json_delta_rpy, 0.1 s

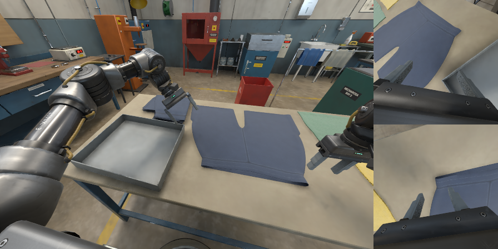R 444 -376 923, 0 -1 -100, 0 100 -1, 60. L 611 121 941, -20 -64 -74, -60 68 -42, 110. Base. Head 12 40. Camera 133 18 1293, 75 16 -64, 21 -98 0

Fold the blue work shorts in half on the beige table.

{"left": {"position": {"x": 9.8, "y": -6.6, "z": -0.9}, "rotation": {"roll": 4.3, "pitch": -4.4, "yaw": -3.7}}}
